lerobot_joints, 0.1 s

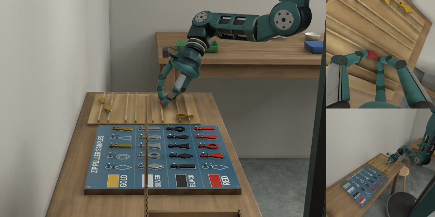R joints 38 -8 95 48 -93 39, 394 -82 831, 52 0 -85, 3 -100 2, 23, tips 0 -44 153, 7 4 154, -7 4 154. Torso joints 787. Base. Camera 461 1393 1302, -4 -94 -33, -100 4 2
{"j1.pos": 37.8, "j2.pos": -7.9, "j3.pos": 94.8, "j4.pos": 47.8, "j5.pos": -93.0, "j6.pos": 38.8, "grip.pos": 16, "thumb_x.pos": 0.0, "thumb_y.pos": -43.9, "thumb_z.pos": 152.7, "index_x.pos": 6.9, "index_y.pos": 4.0, "index_z.pos": 153.8, "middle_x.pos": -6.9, "middle_y.pos": 4.0, "middle_z.pos": 153.6, "t1.pos": 786.7, "forward.pos": 0.0, "left.pos": 0.0, "turn_left.pos": 0.0}

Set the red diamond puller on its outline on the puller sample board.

{"j1.pos": 37.8, "j2.pos": -7.8, "j3.pos": 94.7, "j4.pos": 47.8, "j5.pos": -93.0, "j6.pos": 38.8, "grip.pos": 6, "thumb_x.pos": 0.0, "thumb_y.pos": -33.9, "thumb_z.pos": 150.7, "index_x.pos": -7.1, "index_y.pos": -4.0, "index_z.pos": 144.8, "middle_x.pos": 7.1, "middle_y.pos": -4.0, "middle_z.pos": 144.6, "t1.pos": 786.7, "forward.pos": -0.1, "left.pos": 0.0, "turn_left.pos": 0.0}
